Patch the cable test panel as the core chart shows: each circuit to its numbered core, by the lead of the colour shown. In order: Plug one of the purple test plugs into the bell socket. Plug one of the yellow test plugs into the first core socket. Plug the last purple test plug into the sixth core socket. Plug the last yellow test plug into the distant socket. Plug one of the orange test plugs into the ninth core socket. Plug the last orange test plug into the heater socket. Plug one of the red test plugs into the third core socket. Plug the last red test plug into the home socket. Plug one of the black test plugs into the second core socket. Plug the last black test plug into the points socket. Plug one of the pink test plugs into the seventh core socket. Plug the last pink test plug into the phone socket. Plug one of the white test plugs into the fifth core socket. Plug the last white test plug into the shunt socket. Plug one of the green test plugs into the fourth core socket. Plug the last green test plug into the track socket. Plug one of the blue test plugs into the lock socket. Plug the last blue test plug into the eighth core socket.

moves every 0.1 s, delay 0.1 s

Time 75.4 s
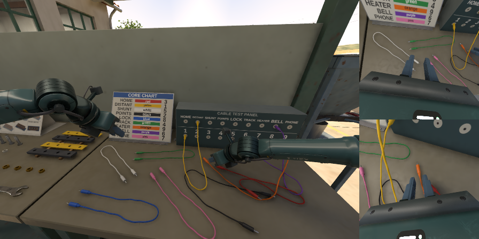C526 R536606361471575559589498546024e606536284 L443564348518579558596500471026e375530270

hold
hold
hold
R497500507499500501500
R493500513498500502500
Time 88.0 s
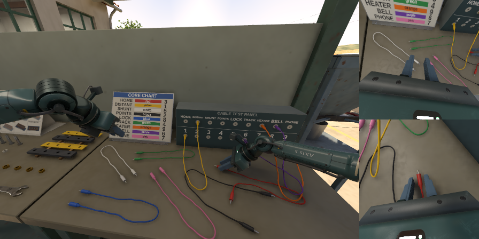C526 R546615359442577527543500591026e612552280 L443564348518579558596500471026e375530270

hold
hold
R499502500500499500474
hold
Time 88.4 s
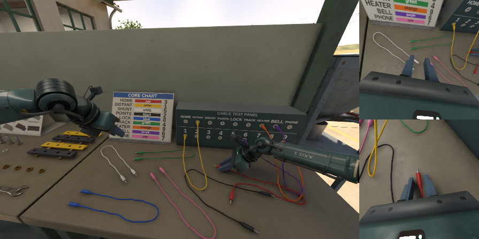C526 R546616359442577528543500591026e612553280 L443564348518579558596500471026e375530270

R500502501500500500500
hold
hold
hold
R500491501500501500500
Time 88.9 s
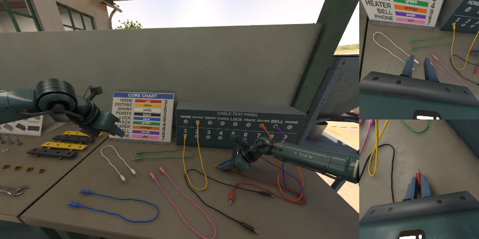C526 R546616359442577527542500591011e612553280 L443564348518579558596500471026e375530270

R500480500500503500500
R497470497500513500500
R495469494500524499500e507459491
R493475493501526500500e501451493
